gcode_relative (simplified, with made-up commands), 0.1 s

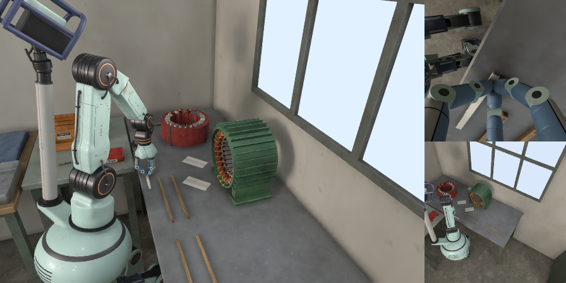R 247 44 17, -4 -6 -100, 84 -55 0, 1, tips 0 -12 145, 7 2 146, -5 2 146. Base. Camera -467 -828 810, 70 51 -50, 60 -80 2

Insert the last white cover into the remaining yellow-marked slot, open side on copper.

G91 G1 X0.0 Y-0.1 Z7.0 A0.0 B0.0 C0.0 S0.0
M100 (thumb) 0.0 0.9 -0.7
M100 (index) -1.3 -0.5 -0.7
